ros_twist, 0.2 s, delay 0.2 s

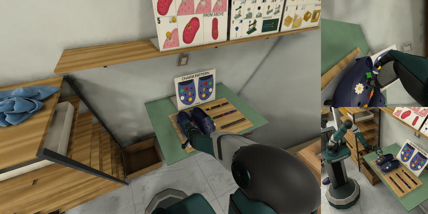R 281 539 945, 45 25 -86, -7 97 25, 17, tips 15 25 125, 15 70 126, 6 43 74. Base. Head 70 50. Camera -34 245 1618, 22 60 -77, 94 -34 0

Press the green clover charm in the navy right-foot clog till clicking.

twist: {linear: {x: 0.002, y: -0.052, z: -0.011}, angular: {x: 0.00, y: 0.00, z: 0.00}}
gripper: {position: 0.017}
thumb: {thumb_x: 0.000, thumb_y: 0.000, thumb_z: 0.000}
index: {index_x: 0.000, index_y: 0.000, index_z: 0.000}
middle: {middle_x: 0.000, middle_y: 0.000, middle_z: 0.000}
cmd_vel: {linear: {x: 0.000, y: 0.000}, angular: {z: 0.00}}
head: {pan: 0.00, tilt: 0.00}
